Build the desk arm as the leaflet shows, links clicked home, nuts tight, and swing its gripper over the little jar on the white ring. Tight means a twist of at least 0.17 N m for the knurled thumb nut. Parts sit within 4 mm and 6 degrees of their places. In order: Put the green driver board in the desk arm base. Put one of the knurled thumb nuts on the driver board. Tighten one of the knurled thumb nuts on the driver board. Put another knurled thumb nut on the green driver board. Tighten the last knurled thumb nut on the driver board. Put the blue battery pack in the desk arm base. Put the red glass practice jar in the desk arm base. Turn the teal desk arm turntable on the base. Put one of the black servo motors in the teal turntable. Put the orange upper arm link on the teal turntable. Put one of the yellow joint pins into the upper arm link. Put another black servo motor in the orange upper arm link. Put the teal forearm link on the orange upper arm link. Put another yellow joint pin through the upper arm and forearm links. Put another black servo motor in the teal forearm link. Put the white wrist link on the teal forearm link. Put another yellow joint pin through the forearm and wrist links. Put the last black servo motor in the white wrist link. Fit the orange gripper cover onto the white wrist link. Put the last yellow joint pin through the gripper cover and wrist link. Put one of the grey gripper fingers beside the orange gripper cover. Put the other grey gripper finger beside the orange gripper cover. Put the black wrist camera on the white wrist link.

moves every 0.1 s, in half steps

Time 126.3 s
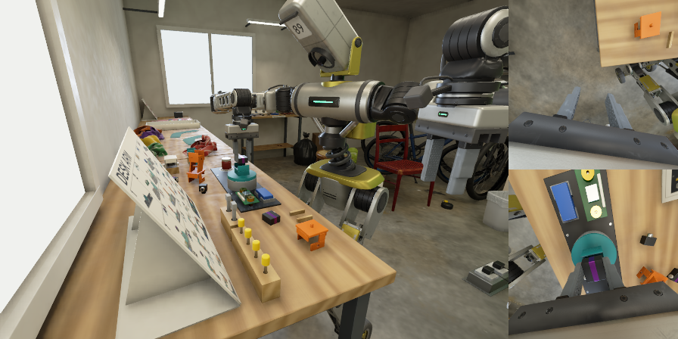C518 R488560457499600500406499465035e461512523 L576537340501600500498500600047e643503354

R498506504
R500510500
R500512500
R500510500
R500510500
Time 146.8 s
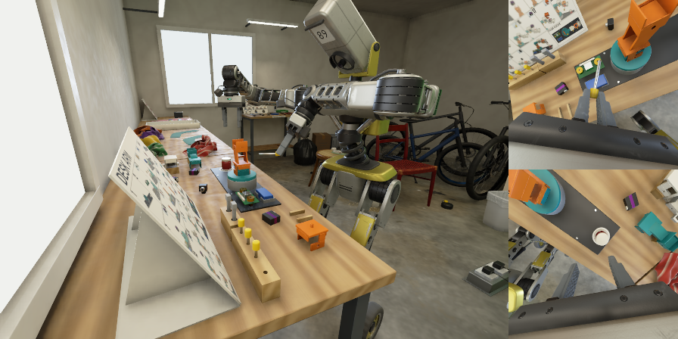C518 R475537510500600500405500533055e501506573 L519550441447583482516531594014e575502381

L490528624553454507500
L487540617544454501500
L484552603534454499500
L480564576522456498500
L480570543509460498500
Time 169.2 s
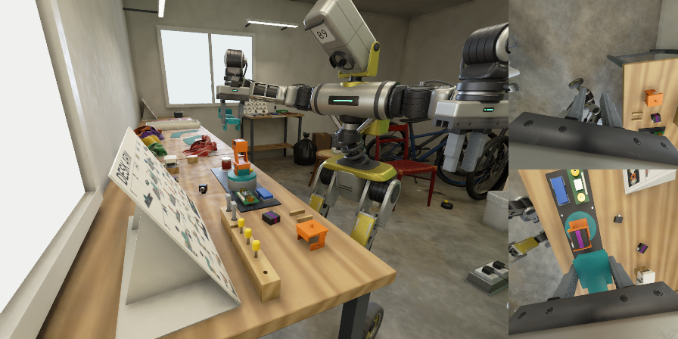C518 R480527468492600497407492464053e484495538 L599537359501600501400501498027e665507372

R547512453498500501500
R525530473
R510536487
R503526498
hold
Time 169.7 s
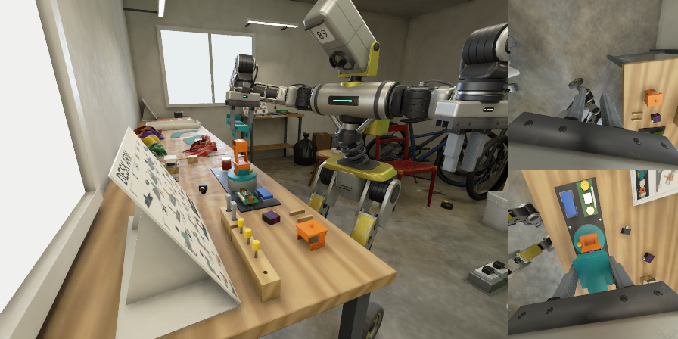C518 R487533461492600496407491464053e483497532 L599537359501600501400501498027e665507372

hold
hold
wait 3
R498500501
R498500504
R498502504
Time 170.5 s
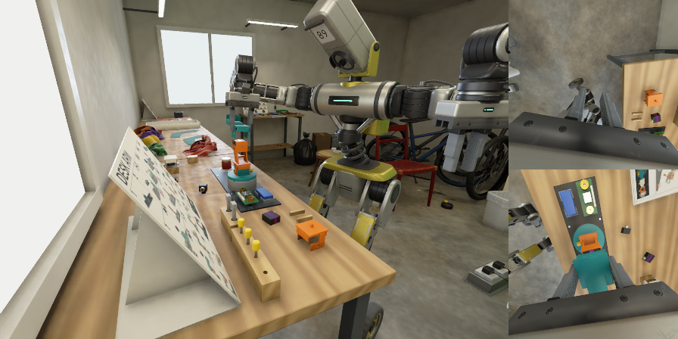C518 R487534462491600496407491464053e483497533 L599537359501600501400501498027e665507372

R500508503
R498512501
R498512501
R500510500
R503510500
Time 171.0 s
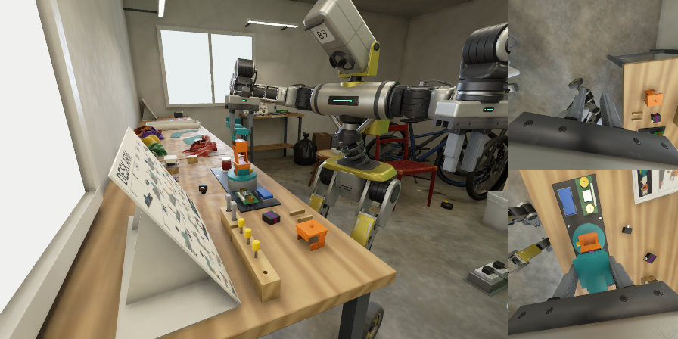C518 R486537462492600496407491464053e483498534 L599537359501600501400501498027e665507372

R503510500
R500510500
R500512500
R500512500
R500510500
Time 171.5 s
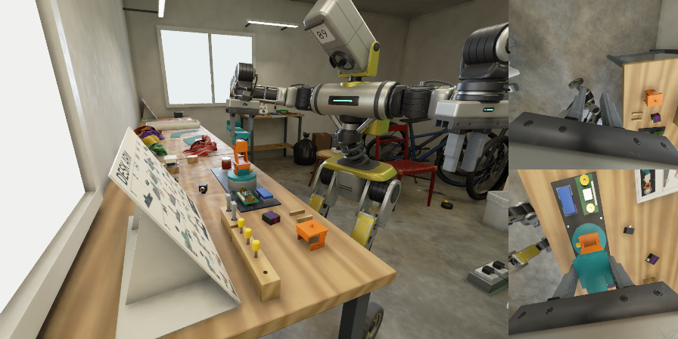C518 R487540462491600496407491464053e483500534 L599537359501600501400501498027e665507372

R499504498
R496502498
R496502498502500496500
R496502498504500492500
R496504498505500491500
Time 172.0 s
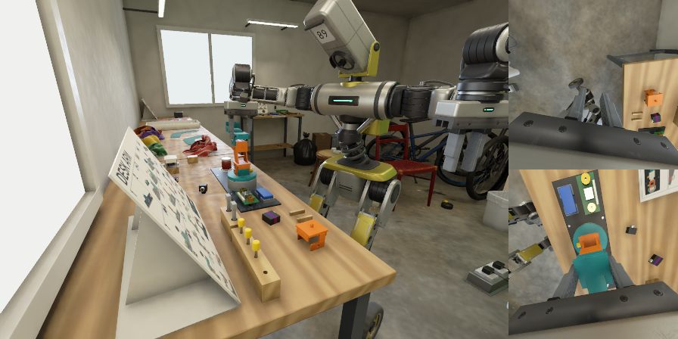C518 R486541462496600499407496464053e482500533 L599537359501600501400501498027e665507372

R497508500504500492500
R499510498501500494500
R500510500500500497500
R500510500
R500510500
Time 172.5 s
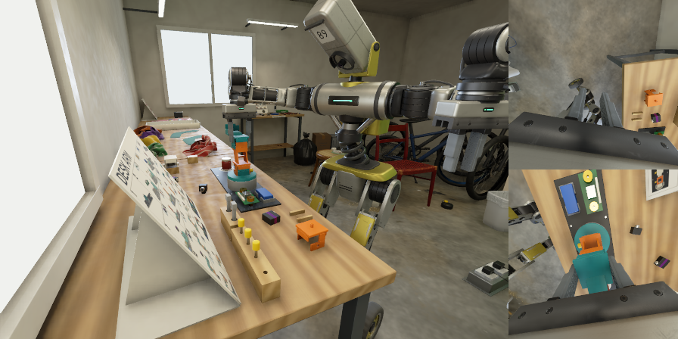C518 R486543461500600500407500464053e482501532 L599537359501600501400501498027e665507372

R500510500
R500510500
R500510500
R500508500
R500508500
